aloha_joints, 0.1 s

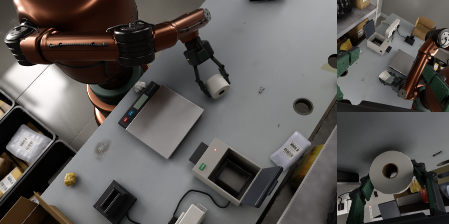R joints 115 3 -107 85 -114 83 -44, 563 113 811, 71 -24 -66, 36 93 5, 79. L joints 85 76 -30 72 -50 95 -37, 577 258 1326, 20 -79 -58, -95 -29 6, 138. Torso joints 306. Camera 861 -358 1877, -33 24 -91, 79 60 -13
[1.477, 1.334, -0.517, 1.251, -0.872, 1.652, -0.639, 1.00, 2.013, 0.051, -1.860, 1.487, -1.992, 1.443, -0.774, 0.57, 0.306]

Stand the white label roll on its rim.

[1.476, 1.335, -0.516, 1.251, -0.871, 1.651, -0.639, 1.00, 2.019, 0.031, -1.881, 1.491, -2.006, 1.444, -0.809, 0.50, 0.306]
